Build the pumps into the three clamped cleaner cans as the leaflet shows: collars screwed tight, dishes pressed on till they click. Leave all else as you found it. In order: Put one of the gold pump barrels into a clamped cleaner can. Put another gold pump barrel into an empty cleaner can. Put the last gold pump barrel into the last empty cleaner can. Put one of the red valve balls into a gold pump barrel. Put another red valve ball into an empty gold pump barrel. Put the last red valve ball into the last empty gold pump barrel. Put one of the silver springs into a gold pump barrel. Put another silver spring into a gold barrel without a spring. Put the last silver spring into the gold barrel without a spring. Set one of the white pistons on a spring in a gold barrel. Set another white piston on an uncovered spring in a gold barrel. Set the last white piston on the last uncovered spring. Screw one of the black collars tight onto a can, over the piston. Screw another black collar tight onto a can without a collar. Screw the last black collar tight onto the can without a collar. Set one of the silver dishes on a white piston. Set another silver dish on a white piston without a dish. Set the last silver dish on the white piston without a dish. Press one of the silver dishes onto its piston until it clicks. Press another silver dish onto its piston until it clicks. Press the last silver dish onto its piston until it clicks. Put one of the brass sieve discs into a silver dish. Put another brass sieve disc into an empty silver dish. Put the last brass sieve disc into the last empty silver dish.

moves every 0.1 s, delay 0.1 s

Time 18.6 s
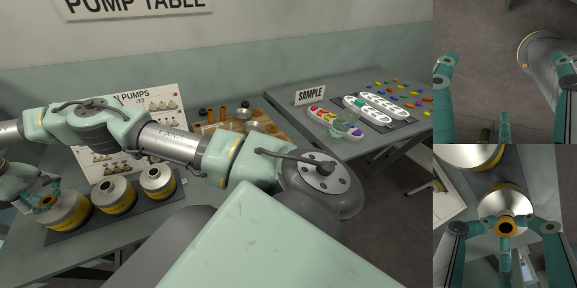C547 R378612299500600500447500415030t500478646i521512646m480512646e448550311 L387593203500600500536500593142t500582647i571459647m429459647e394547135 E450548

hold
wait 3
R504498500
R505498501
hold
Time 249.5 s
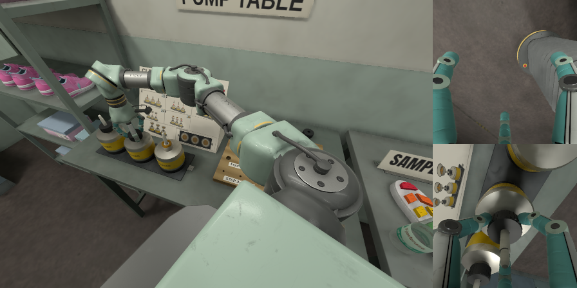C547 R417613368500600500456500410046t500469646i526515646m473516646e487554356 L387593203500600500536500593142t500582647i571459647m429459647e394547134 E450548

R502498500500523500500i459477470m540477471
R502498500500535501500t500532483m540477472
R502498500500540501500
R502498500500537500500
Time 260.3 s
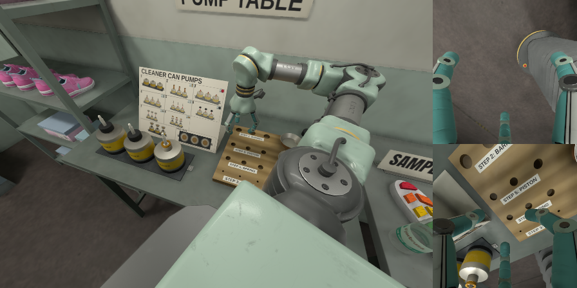C547 R527605371500600500513500401070t500457647i537521646m463522646e590550347 L386593203500600500536500593142t500582647i571459647m429459647e393547134 E450548

R571516512501468500500e538500460
R571516514501468500500e532499461
R570516516501468500500e526497465
R569516518500468500500e520496472
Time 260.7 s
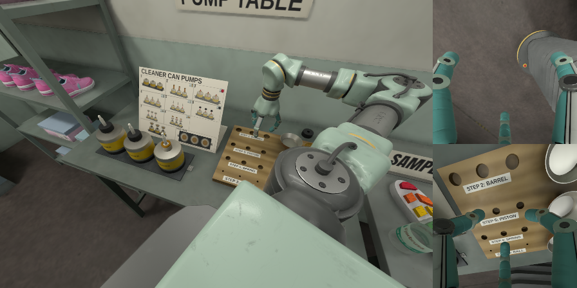C547 R550610375499600500548500412070t500457647i537521646m463522646e604550333 L386592203500600500536500593142t500582647i571459647m429459647e392547135 E450548

R569516519500467499500
R568516521501467499500
R568516523501467500500
R567517524501468500500e503497495
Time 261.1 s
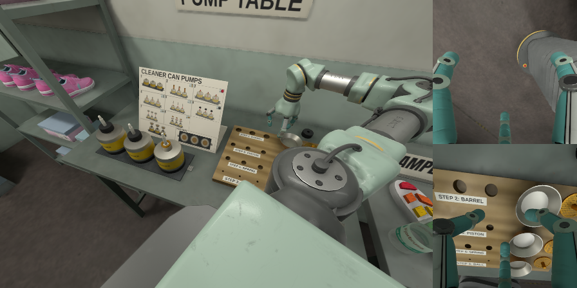C547 R572616382500600500576500435070t500457647i537521646m463522646e610548324 L386593203500600500536500593142t500582647i571459647m429459647e392547135 E450548

R568517525501468500500e499499502
R567518525501468499500e496502507
R566518525501468499500e492504514
R565518525501468499500e489508518
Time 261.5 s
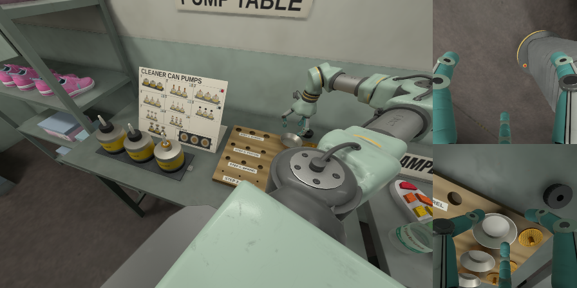C547 R595623391499600500594500467070t500457647i537521646m463522646e610547324 L386592203500600500536500593142t500582647i571459647m429459647e392547135 E450548

R562519524501469500500e484511525
R555519522501472500500e480514528 Le498501501
R544517517501477500500
R530512512501484499500
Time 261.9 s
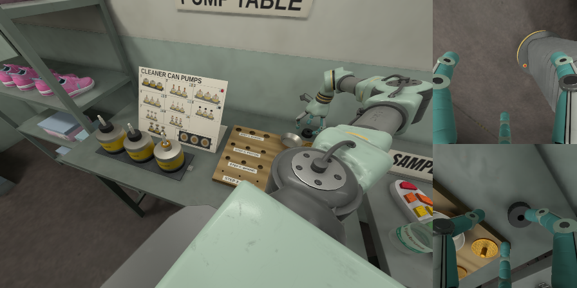C547 R614630399499600499600501500070t500457647i537521646m463522646e605550331 L386592203500600500536500593142t500582647i571459647m429459647e392547135 E450548

hold
hold
R502498499
hold
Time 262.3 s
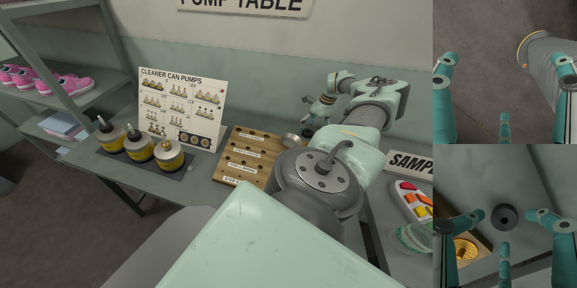C547 R620632401500600500599500511070t500457647i537521646m463522646e601553336 L386592203500600500536500593142t500582647i571459647m429459647e392548134 E450548

hold
R500512498t500504500i497498500m503498500
R500523498t500505500i496498500m504497500
R500525498t500505500i496498500
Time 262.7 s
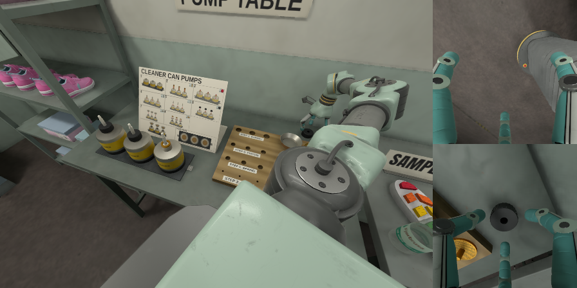C547 R620634401500600500599500510067t500459647i536521646m464521646e601553337 L386592203500600500536500593142t500582647i571459647m429459647e392548135 E450548

R500516498t500505500i496498500m504498500
R500507498t500505500i496498500m504498500
Rt500505500i496498500m504498500
Rt500505500i496498500m504498500
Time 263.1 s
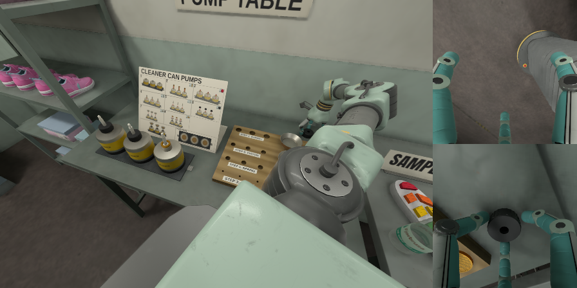C547 R620640401500600500599500510056t500465647i532518646m469518646e599556338 L386592203500600500536500593142t500582647i571459647m429459647e392548134 E450548

Rt500505500i496498500m504498500
Rt500505500i496498500m504498500
Rt500505500i496498500m504498500
Rt500505498i494496498m506496498
Rt500515494i481489492m519489492
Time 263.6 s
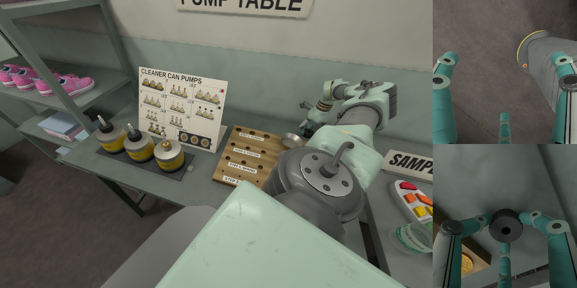C547 R620640401500600500599500510047t500470647i528517647m472517647e599556338 L386592203500600500536500593142t500582647i571459647m429459647e392548135 E450548

Rt500524489i470482484m530482484
R500497499t500526487i468481481m532481481
R500490499500499500500
R498482498500498500500t500525488i469481482
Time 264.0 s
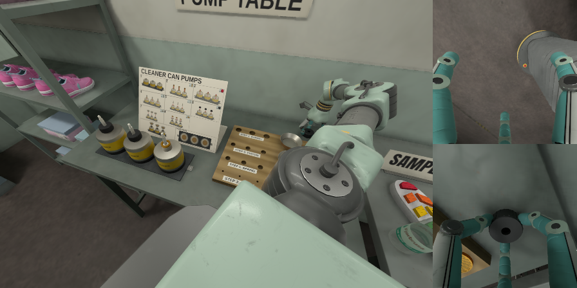C547 R620640401500600500599500510043t500472646i526516646m474515646e599556338 L386592203500600500536500593142t500582647i571459647m429459647e392547134 E450548

R489472495500494500500
R478464492500489500500
R462460489500484500500e519480476
R449459485500481499500e518480475
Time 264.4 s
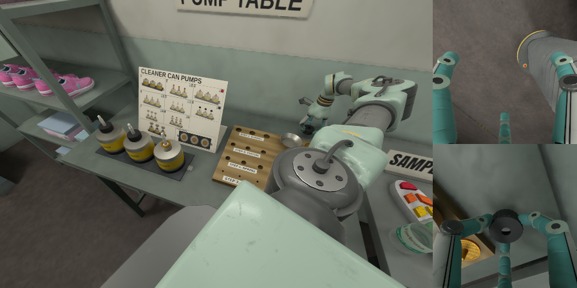C547 R615632399500600500598500518043t500472646i526516646m474515646e602552335 L386592203500600500536500593142t500582647i571459647m429459647e392548134 E450548

R436461482501478500500e515482479
R427463480501476500500e510485485
R421466478500475500500
R418469477500474500500
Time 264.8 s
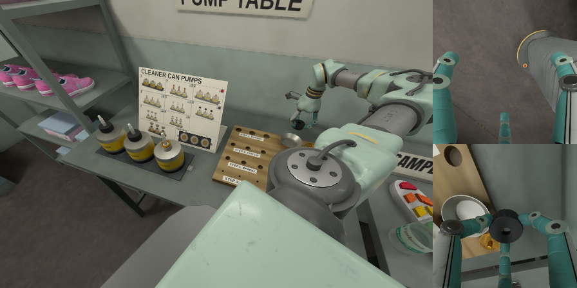C547 R595619394500600501591499542043t500472646i526516646m474515646e608546327 L386593203500600500536500593142t500582647i571459647m429459647e392548135 E450548

R417471476499474500500
R417473476499474501500e490497514
R416475476499474501500e484500522
R416476476500474501500e479505528
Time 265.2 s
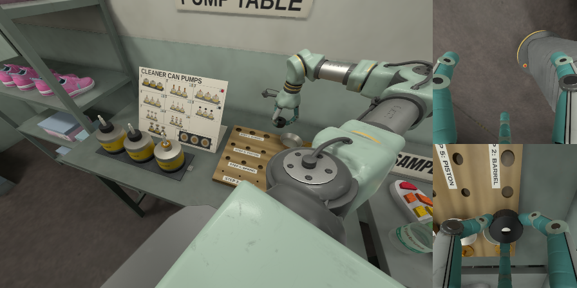C547 R567610387501600500574499567043t500472646i526516646m474515646e607542328 L386592203500600500536500593142t500582647i571459647m429459647e392547135 E450548

R416476476500474500500e473507534
R417477476500475500500e466511539
R418478477499475500500
R421480477499476501500
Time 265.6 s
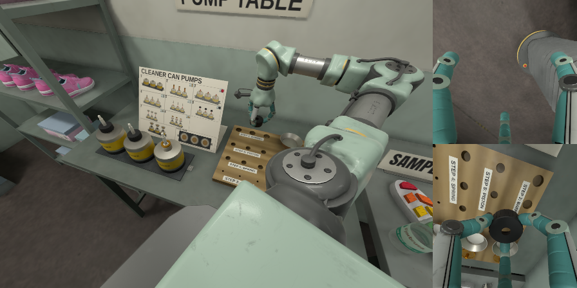C547 R539602379501600501551499586043t500472646i526516646m474515646e599544338 L386592203500600500536500593142t500582647i571459647m429459647e392547135 E450548

R423481478499476501500
R425482479500477501500
R424481479500477500500e433515542
R421481478500476500500t500524489m532482481e424510539
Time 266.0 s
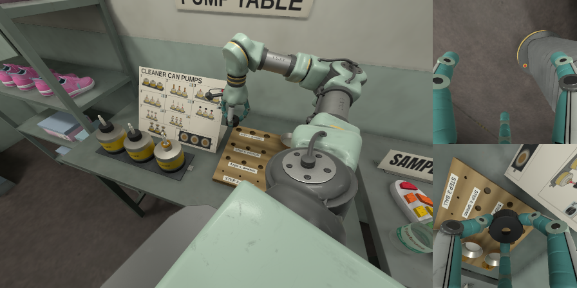C547 R513596373500600500526500597043t500472646i526516646m474515646e583550353 L386592203500600500536500593142t500582647i571459647m429459647e392547134 E450548

R418481477500475500500
R416482476500474500500
R415483476500474500500
R416485476500475501500e413487514 Le499501501
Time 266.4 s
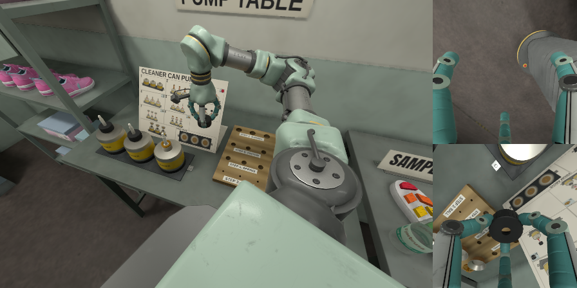C547 R486591365501600500497500600043t500472646i526516646m474516646e557552364 L386593203500600500536500593142t500582647i571459647m429459647e393547134 E450548

R420489477500476501500
R426493478500478501500
R442500483500482501500
R460506488500486500500
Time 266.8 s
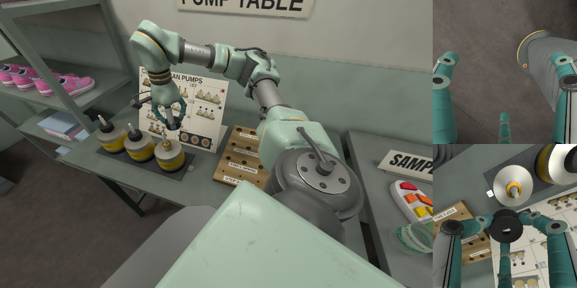C547 R460588358501600500470500596043t500472646i526516646m474516646e530548368 L386592203500600500536500593142t500582647i571459647m429459647e393548134 E450548

R480507494
R493504497
R500501499500499501500
hold
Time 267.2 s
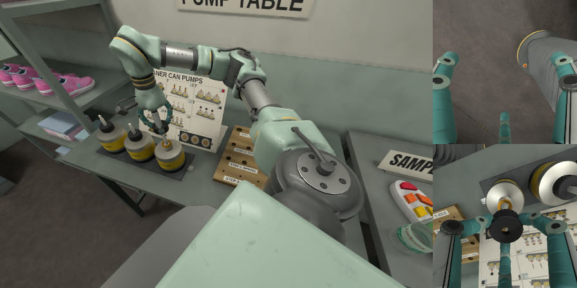C547 R452590356501600500462500592043t500472646i526516646m474516646e519548367 L387593203500600500536500593142t500582647i571459647m429459647e394548134 E450548

hold
hold
R501503499t500530484i462477474m539478473
R502506498t500532483i461476472m540478471
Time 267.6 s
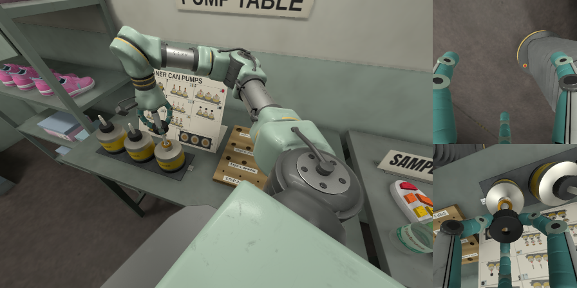C547 R452590356500600500461500592043t500472646i526516646m474516646e519548367 L386592203500600500536500593142t500582647i571459647m429459647e393548134 E450548

R503507498i461476471
R503505499m540477471
R502504500
R501506500
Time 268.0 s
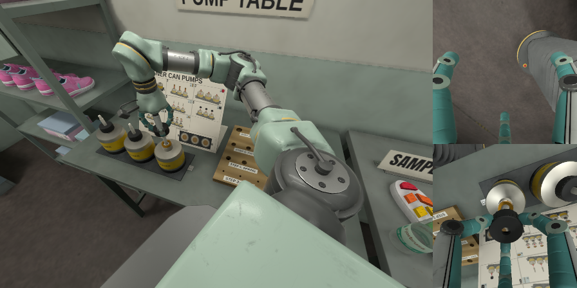C547 R452592355500600500461500592043t500472646i527515646m475516645e520550367 L386592203500600500536500593142t500582647i571459647m429459647e393548134 E450548

R501514500
R501522499
R502530500
R502533500
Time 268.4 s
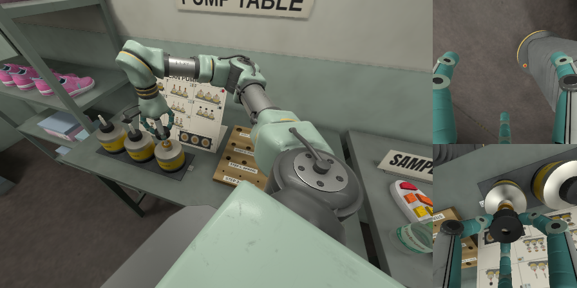C547 R452598355501600500461500592043t500472646i527515646m475516645e520552367 L386593203500600500536500593142t500582647i571459647m429459647e393548134 E450548

R502531500
R501526500500504500500
R501517499500522501500e499519498
R500508499500542501500e496520497
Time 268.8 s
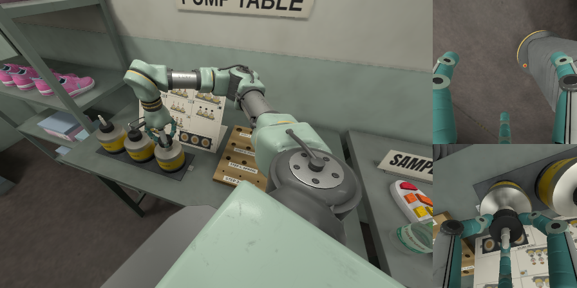C547 R452608355501600500464500593043t500472646i527515646m475516645e521558367 L386592203500600500536500593142t500582647i571459647m429459647e393548134 E450548

R500502499501558501500
R500501500500565500500e496511498
R500501500500568500500e497504499
R500501501500569500500
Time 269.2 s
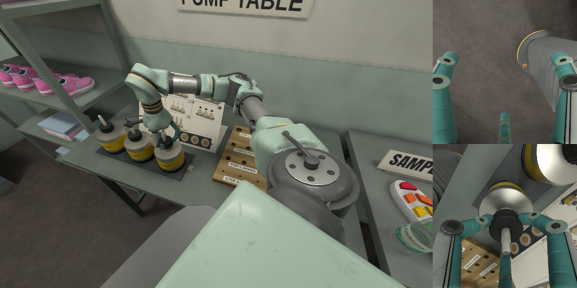C547 R452609355500600500525500597043t500472646i527515645m475516645e520564366 L386593203500600500536500593142t500582647i571459647m429459647e393548134 E450548

R500501501500569500500i460477471e496502499
R500501501500569500500e496502499
R500501501500569500500e498499500
R500501502500569500500
